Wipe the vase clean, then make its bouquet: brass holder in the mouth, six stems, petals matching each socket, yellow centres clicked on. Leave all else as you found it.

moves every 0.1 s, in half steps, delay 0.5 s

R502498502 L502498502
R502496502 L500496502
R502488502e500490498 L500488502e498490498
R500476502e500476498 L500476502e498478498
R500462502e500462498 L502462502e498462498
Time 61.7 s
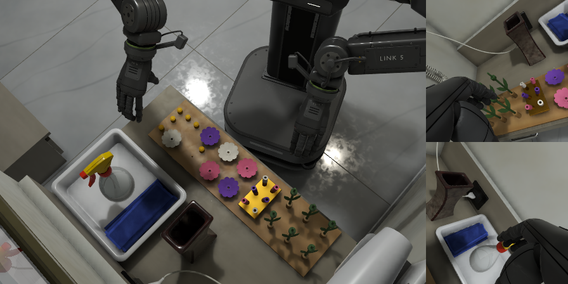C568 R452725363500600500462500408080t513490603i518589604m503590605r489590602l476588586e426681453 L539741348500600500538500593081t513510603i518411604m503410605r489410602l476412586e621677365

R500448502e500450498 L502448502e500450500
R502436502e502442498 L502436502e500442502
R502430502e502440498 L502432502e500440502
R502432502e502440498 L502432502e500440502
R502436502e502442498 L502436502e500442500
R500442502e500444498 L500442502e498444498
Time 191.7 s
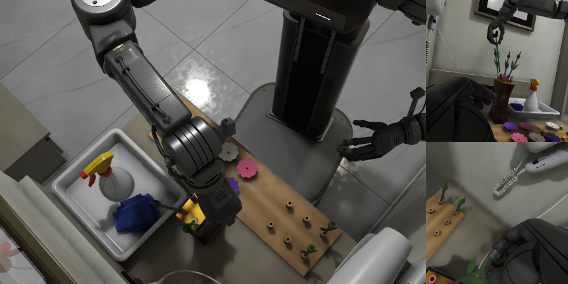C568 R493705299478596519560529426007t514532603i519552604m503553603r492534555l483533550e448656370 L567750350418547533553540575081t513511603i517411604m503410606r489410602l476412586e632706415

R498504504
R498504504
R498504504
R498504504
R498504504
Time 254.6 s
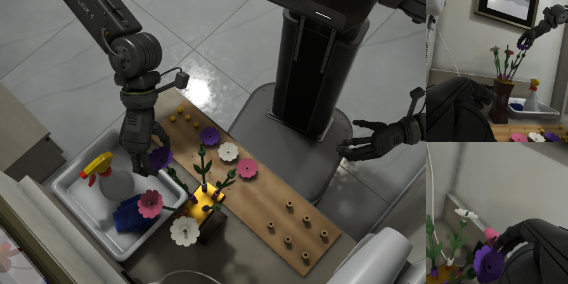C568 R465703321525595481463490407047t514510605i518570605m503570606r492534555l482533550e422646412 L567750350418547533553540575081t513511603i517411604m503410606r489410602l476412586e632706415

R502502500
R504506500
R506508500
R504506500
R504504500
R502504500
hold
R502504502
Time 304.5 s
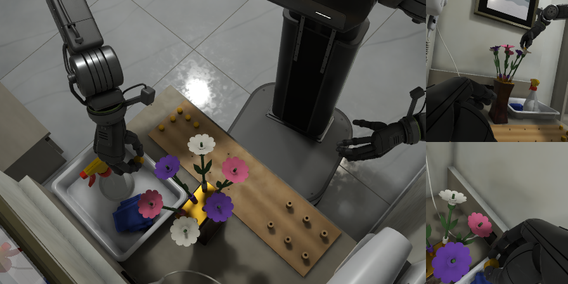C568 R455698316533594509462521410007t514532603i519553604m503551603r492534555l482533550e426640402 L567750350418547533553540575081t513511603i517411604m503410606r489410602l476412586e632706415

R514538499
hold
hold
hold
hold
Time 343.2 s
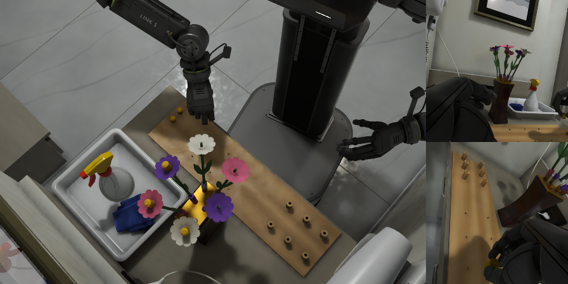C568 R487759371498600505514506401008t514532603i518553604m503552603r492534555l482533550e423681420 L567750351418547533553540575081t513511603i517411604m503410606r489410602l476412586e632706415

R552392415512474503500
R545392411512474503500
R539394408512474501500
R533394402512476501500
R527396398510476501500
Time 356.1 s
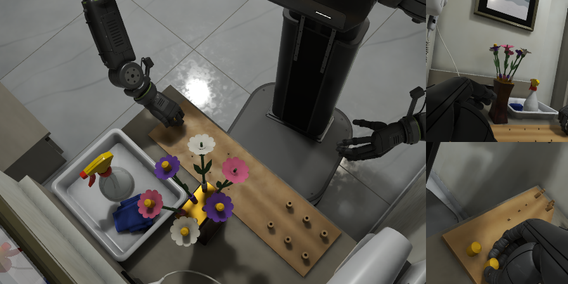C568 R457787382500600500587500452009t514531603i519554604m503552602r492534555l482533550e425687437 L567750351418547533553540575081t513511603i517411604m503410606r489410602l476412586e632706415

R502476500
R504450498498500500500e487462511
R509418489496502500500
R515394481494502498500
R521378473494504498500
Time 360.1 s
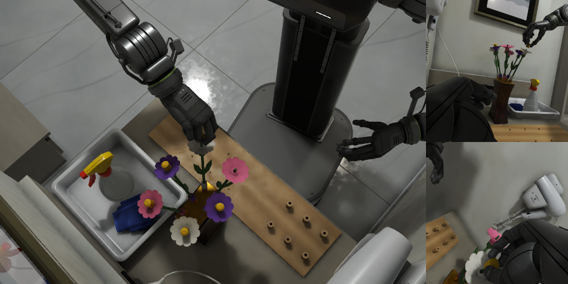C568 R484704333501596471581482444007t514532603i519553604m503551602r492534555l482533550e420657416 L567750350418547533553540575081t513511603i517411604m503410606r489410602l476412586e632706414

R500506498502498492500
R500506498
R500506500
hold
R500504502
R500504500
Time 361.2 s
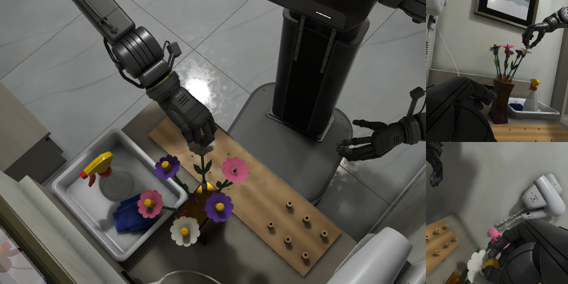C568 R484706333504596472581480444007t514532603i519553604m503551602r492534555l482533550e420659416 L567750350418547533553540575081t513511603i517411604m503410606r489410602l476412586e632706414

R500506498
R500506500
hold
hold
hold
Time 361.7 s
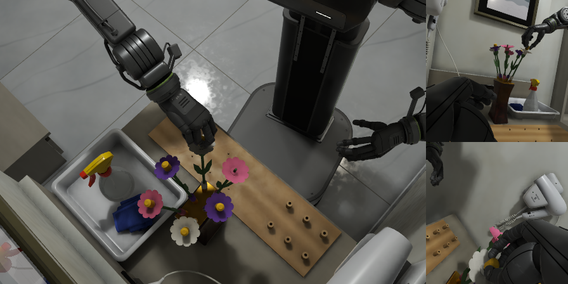C568 R484707332504596472581480444007t514532603i519553604m503551602r492534555l482533550e420659416 L567750350418547533553540575081t513511603i517411604m503410606r489410602l476412586e632706414

Rt500506498i500497499m500497499
Rt500502500i500499500m500499500
Rt500499500i500501500m500501500
R502496502t500499500i500502500m500501500
R502478508t500498500i500502500m500502500
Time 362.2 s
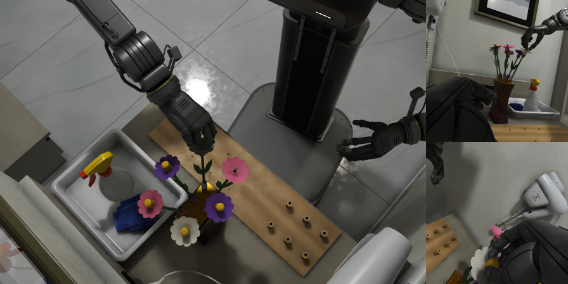C568 R484708332504596472581480444007t514532603i519553604m503551602r492534555l482533550e420660416 L567750350418547533553540575081t513511603i517411604m503410606r489410602l476412586e632706414

R501462518t500498500i500503500m500503500
R494456538502498500500t500496500i500503500m500504500
R485468559504496502500t500492500i500503500m501504501
R472498582506496502500t499491501i500502501m502503502
R463530600508494502500t499493501i500502501m502503502
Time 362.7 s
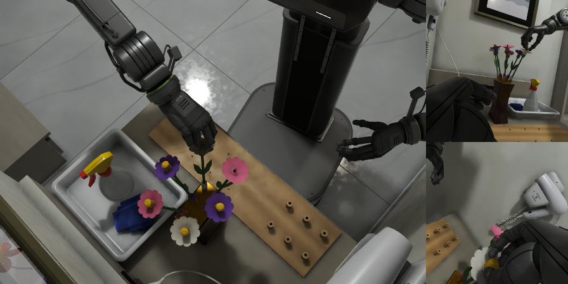C568 R484707332504596472581480444011t514530603i519555604m503553602r492534555l482533550e420660416 L567750350418547533553540575081t513511603i517411604m503410606r489410602l476412586e632706414

R458560608510492501500t499495501m501502502
R456582609512490503500m501502501
R457596600512490503500
R461606594514490503500
R463614586514490505500
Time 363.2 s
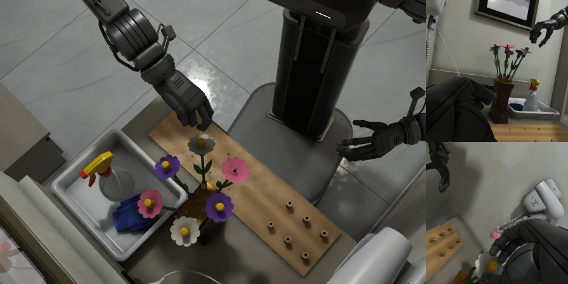C568 R480704344504596474582482446025t513521604i519559605m504559604r492534555l482533550e419658428 L567750350418547533553540575081t513511603i517411604m503410606r489410602l476412586e632706414

R464618582516490505500
R466622578514488505500e507514528
R468624574514488505500
R470628568514490505500
R471630564514490505500
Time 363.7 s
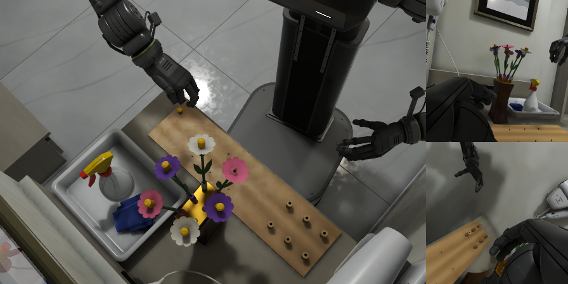C568 R473720362504598481585487449029t513518604i519560605m505560605r492534555l482533550e420663444 L567750351418547533553540575081t513511603i517411604m503410606r489410602l476412586e632706414

R475632557514490505500
R477634553512490503500
R480634545510492503500
R484630537508494504500
R491610524506496504500
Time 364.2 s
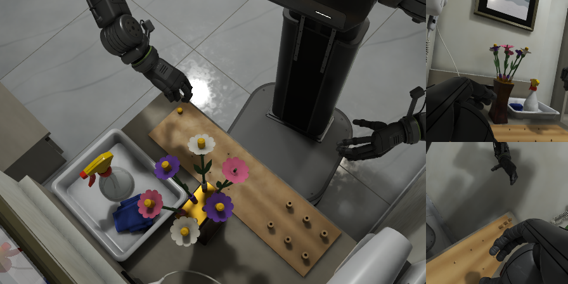C568 R466748379502600492589494455029t513518604i519560605m505560605r492534555l482533550e422668450 L567750351418547533553540575081t513511603i517411604m503410606r489410602l476412586e632706415

R497586514e506542464
R498552506
R500526502
hold
hold
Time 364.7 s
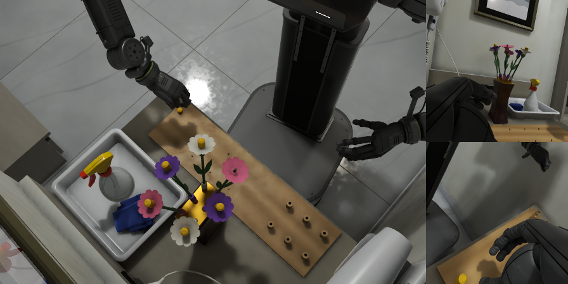C568 R462774388501600499592499460029t513518604i519560605m505560605r492534555l482533550e423678443 L567750351418547533553540575081t513511603i517411604m503410606r489410602l476412586e632706415

hold
hold
hold
hold
hold
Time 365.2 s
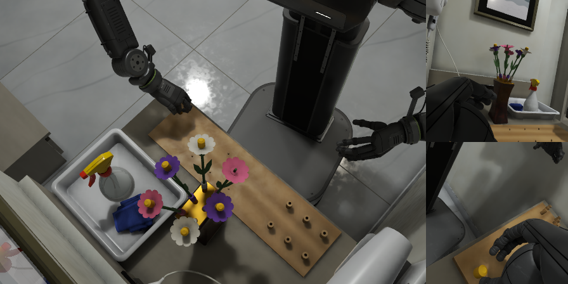C568 R461781388500600500592500461029t513518604i519560605m505560605r492534555l482533550e423681440 L567750351418547533553540575081t513511603i517411604m503410606r489410602l476412586e632706415

R500500498
hold
hold
R502498500
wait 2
R500514500
R500528500
R500536502
R500534500
R502524502
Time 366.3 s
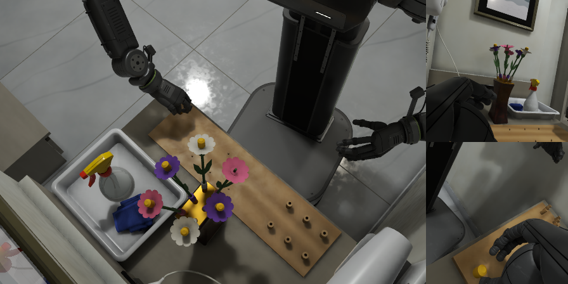C568 R461781388500600500592500461029t513518604i519560605m505560605r492534555l482533550e423681440 L567750351418547533553540575081t513511603i517411604m503410606r489410602l476412586e632706415

hold
hold
R500500500
R500500500
hold
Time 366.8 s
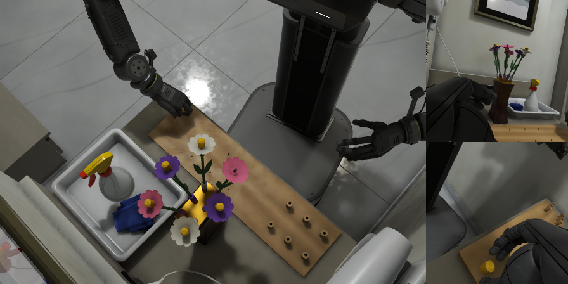C568 R461786388500600500592500461029t513518604i519560605m505560605r492534555l482533550e424685439 L567750351418547533553540575081t513511603i517411604m503410606r489410602l476412586e632706415

Rt499503501i499498501m499498501
Rt500509499i500496499m499496499
Ri500496499m499496499
Rt501509498i500496499m499496498
Rt502508498i500496499m499496498
Rt502508498i499496499m499496498
Rt501507499i499496499m500496499
Rt501507498i499496499m500496498
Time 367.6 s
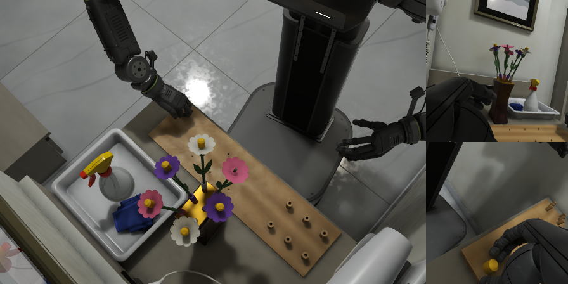C568 R461788388500600500592500461021t512523604i519557605m505558605r492534555l482533550e424686438 L567750351418547533553540575081t513511603i517411604m503410606r489410602l476412586e632706415

Rt500508497m500496498
Rt500509497
Rm500497499
hold
hold
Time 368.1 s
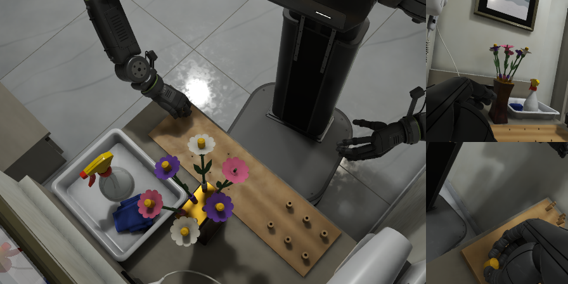C568 R461788388500600500592500461009t514532603i519554604m503553603r492534555l482533550e424686438 L567750351418547533553540575081t513511603i517411604m503410606r489410602l476412586e632706415

R504476498
R508448494500502502500
R519418481500504504500
R532396466498508504500e482440505
R543384452496512506500e484440495
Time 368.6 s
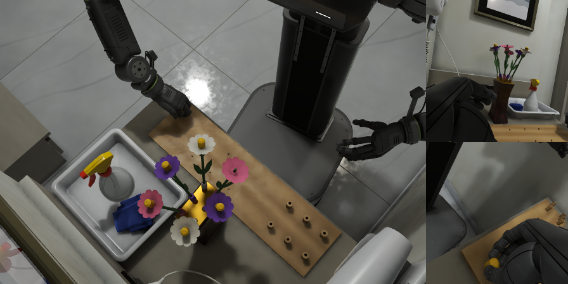C568 R461788388500600500592500461007t514533603i518554604m503552602r492534555l482533550e424686438 L567750351418547533553540575081t513511603i517411604m503410606r489410602l476412586e632706415

R549378441496514506500
R553380437496516506500
R555380435496516506500
R555382433496518508500
R556384431494518508500
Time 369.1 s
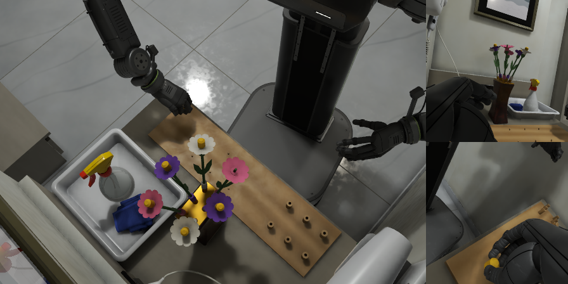C568 R464775385498600499591502458007t514533603i518554604m503552602r492534555l482533550e422677440 L567750351418547533553540575081t513511603i517411604m503410606r489410602l476412586e632706415

R556386427495520510500
R556386425495520510500
R556388423495522510500e500474416
R558388423494522508500e507466402
R560392421494522508500
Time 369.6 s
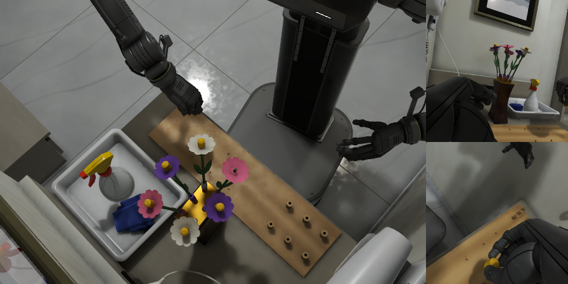C568 R474751372492600497586505449007t514533603i518554604m503552602r492534555l482533550e420670435 L567750351418547533553540575081t513511603i517411604m503410606r489410602l476412586e632706415

R560394419494520508500
R560396417495518510500
R559398413495518510500
R561402409494518508500
R561408405494516508500
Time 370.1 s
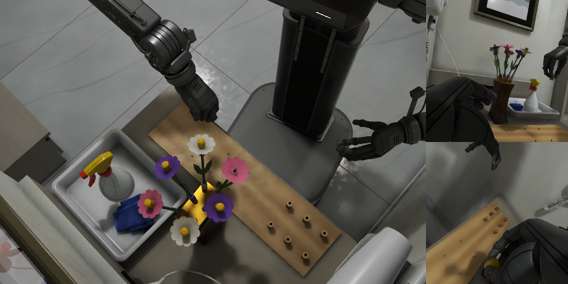C568 R485728356484599496577509437007t514533603i518554604m503552602r492534555l482533550e420664418 L567750350418547533553540575081t513511603i517411604m503410606r489410602l476412586e632706415

R559420403494514506500e567448396
R553436401494512506500e567454408
R539468414496510504500
R524498429496508504500
R506524454
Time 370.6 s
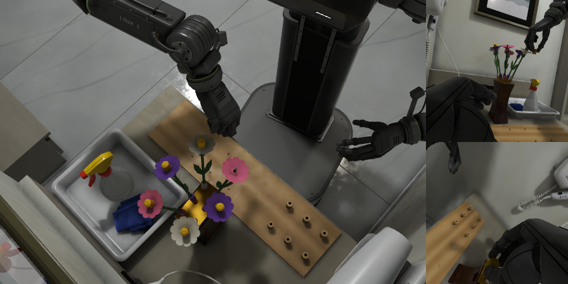C568 R496708338477597495568512427007t514533603i518554604m503552602r492534555l482533550e428655394 L567750350418547533553540575081t513511603i517411604m503410606r489410602l476412586e632706415

R493538474
R489532491498502500500
hold
hold
hold
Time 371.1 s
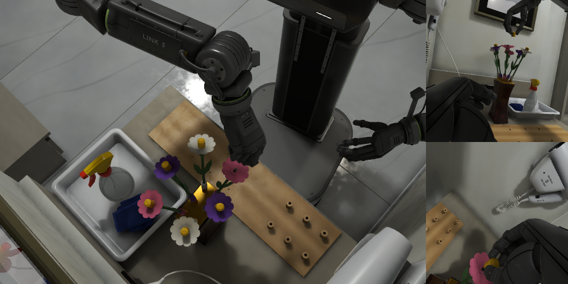C568 R504699321473596495562513422007t514533603i518554604m503552602r492534555l482533550e438650381 L567750350418547533553540575081t513511603i517411604m503410606r489410602l476412586e632706415

hold
hold
hold
hold
R498498506
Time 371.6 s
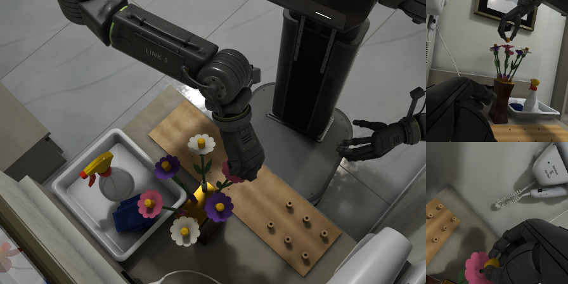C568 R503704317473596495560513421007t514533603i518554604m503552602r492534555l482533550e439653379 L567750350418547533553540575081t513511603i517411604m503410606r489410602l476412586e632706415

hold
hold
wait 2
R500502502
R498504502
R498506502
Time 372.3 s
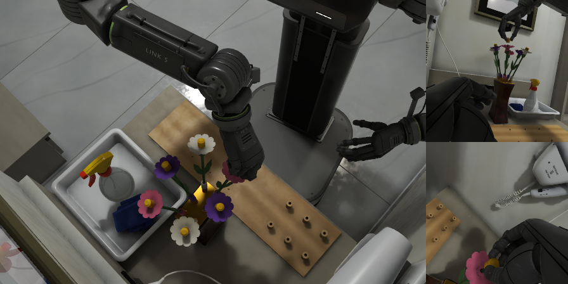C568 R503704318473596495560513421007t514533603i518554604m503552602r492534555l482533550e438653380 L567750350418547533553540575081t513511603i517411604m503410606r489410602l476412586e632706415

hold
R498504504
R498504504
R498504504
R498504502
hold
R498502502
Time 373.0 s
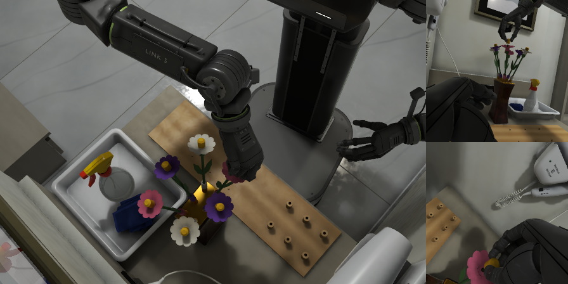C568 R503705318473596495560513421007t514533603i518554604m503552602r492534555l482533550e438653380 L567750350418547533553540575081t513511603i517411604m503410606r489410602l476412586e632706415

R498504502
R498506502
R498506502
R498506502
R498504502
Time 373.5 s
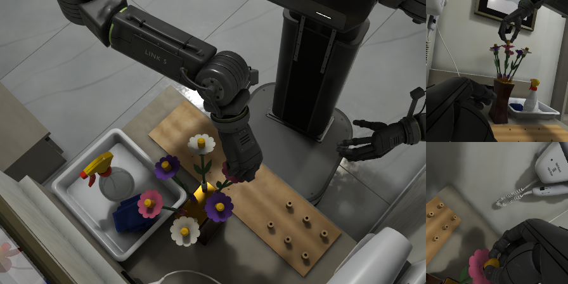C568 R502706318473596495560513421007t514533603i518554604m503552602r492534555l482533550e438654380 L567750350418547533553540575081t513511603i517411604m503410606r489410602l476412586e632706415

hold
hold
hold
Rt500506498i500497499m500498499 L490500501492502498500
Rt500502500i500499500m500499500 L480502497484504495500
